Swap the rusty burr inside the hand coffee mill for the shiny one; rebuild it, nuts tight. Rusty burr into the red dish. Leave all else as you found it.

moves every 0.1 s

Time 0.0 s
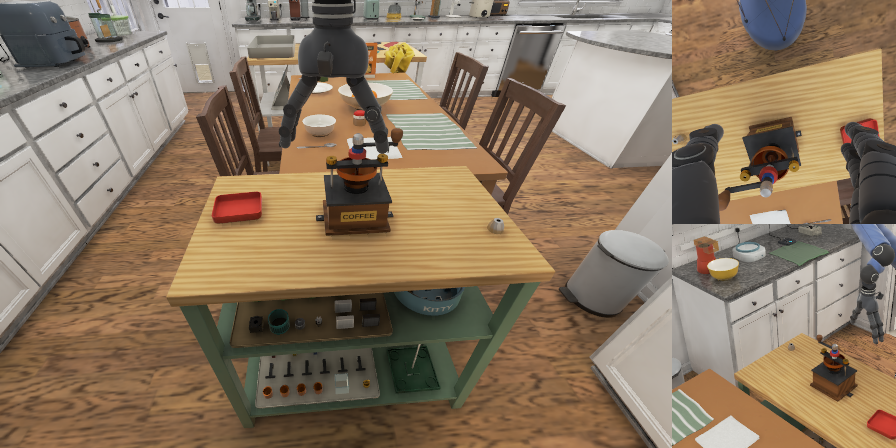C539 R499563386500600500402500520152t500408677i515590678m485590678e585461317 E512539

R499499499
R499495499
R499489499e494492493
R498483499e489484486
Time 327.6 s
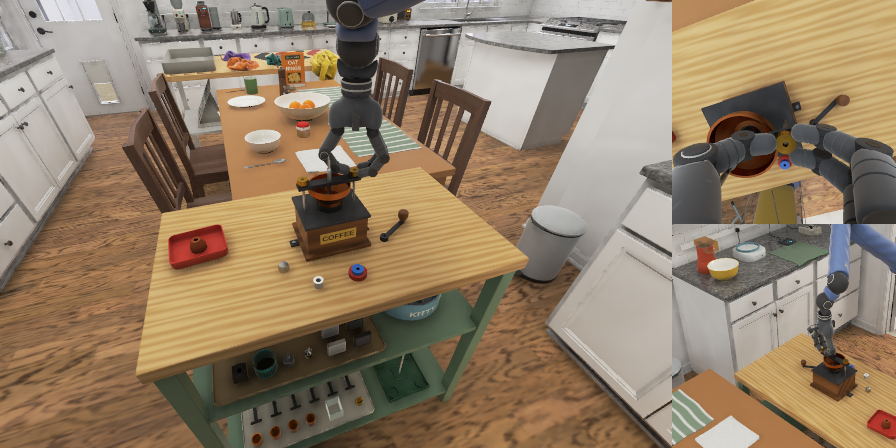C538 R510592411500600500600500496014t500481657i515517659m485517659e590472339 E497538

R500498499500516500500t500515491
R501498499500530500500t500515492i500488495m500488495
R501498499500543500500i500489495
R501498499500550500500t500514493i500490496m500490496e507515510
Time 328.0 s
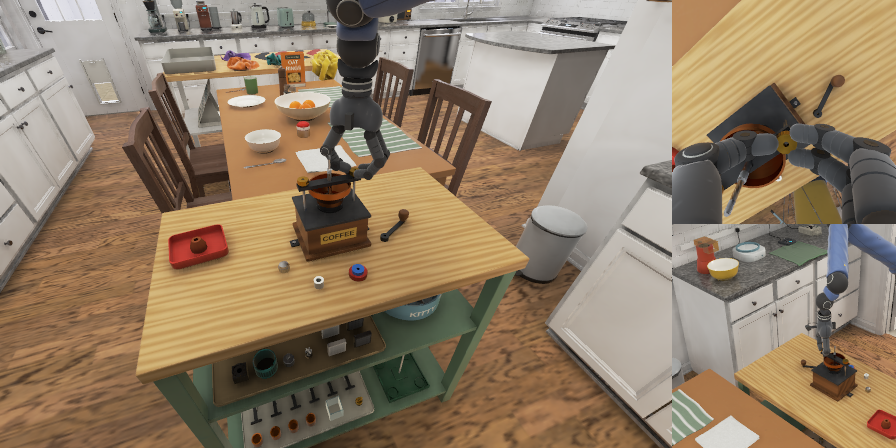C538 R510592411500600500590500456011t500482657i515516659m485516659e593476342 E497538

R500499499500552499500t500513493i500491496m500491496
R500499498500552499500t500511494i500492497m500492497
R500499498500551500500t500510495i500493497m500493497
R501499498501551500500t500509495i500494497m500494497e507515508
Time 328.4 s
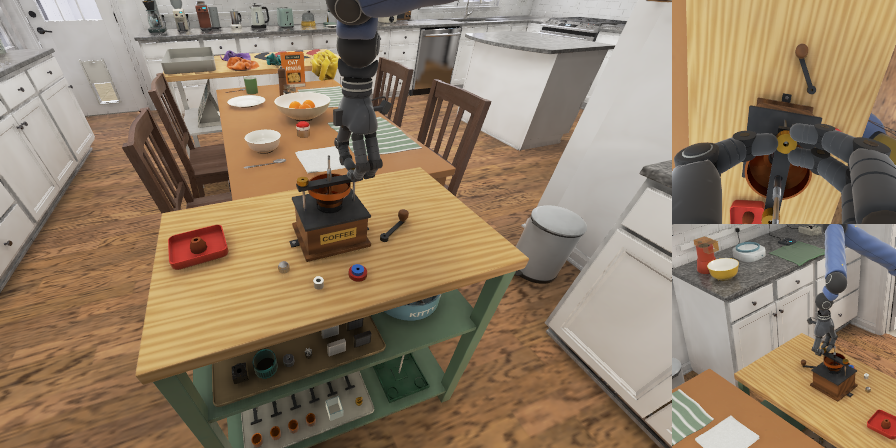C538 R510592411500600500535500406012t500482658i515516659m485516659e596482345 E497538

R500499498500551499500
R500499497500550499500t500508496i500495497m500494497
R500499497500549500500e506514507
R500499497500548500500i500495498m500495498
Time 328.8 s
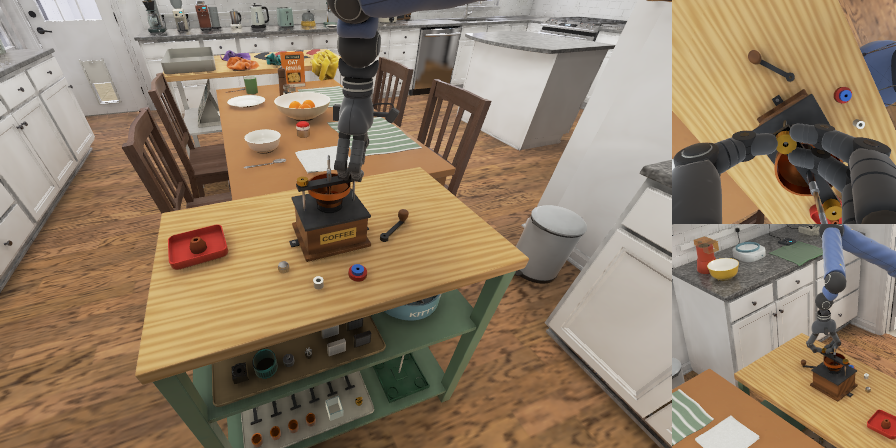C538 R511592411500600500463500407012t500481658i515516659m485516659e599487348 E497538

R499499498500533500500
R499499498500514499500
hold
hold
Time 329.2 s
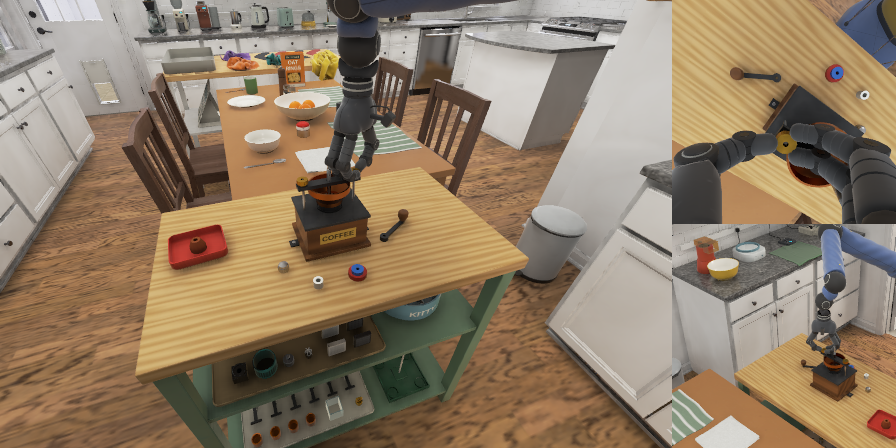C538 R511592411500600500437500422013t500481658i515516659m485516659e599489349 E497538

R499499498500498500500t500505497i500497498m500496498e499497499
R499499498501497500500t500501500i500499500m500499500e498493497
R499499498501496500500t500499500i500501500m500501500e498495498
R499499498500494500500t500498500i500502500m500503500e499499499
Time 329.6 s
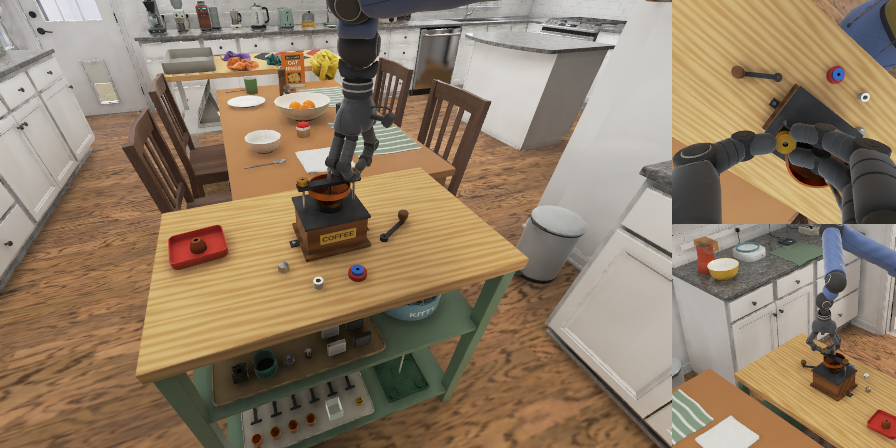C538 R511592411500600500440500420015t500479658i515517660m485517659e598487348 E497538

R499499498500490500500i500502500
R499499499500484500500i500502500
R498499499500471500500
R498499499500459500500e494491496
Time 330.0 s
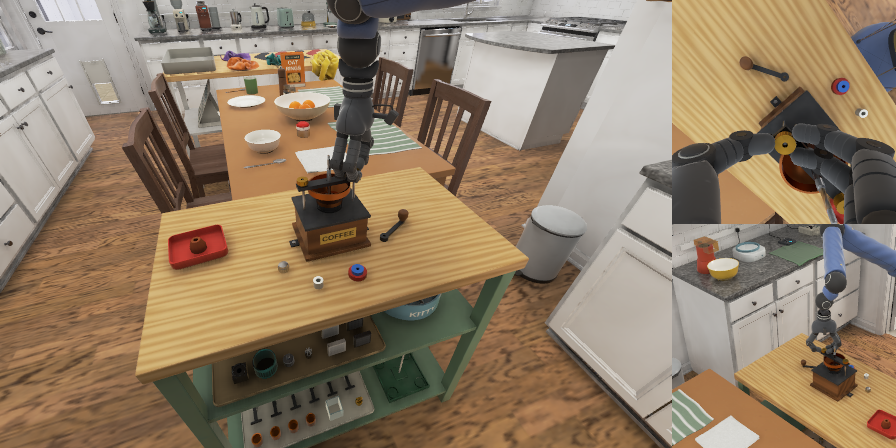C538 R511592411500600500463500407019t500478658i515519660m485519659e597485347 E497538

R498499499500452500500
R498498499500450500500
R498498499500449500500t500500499e493488494
R499499499500449500500
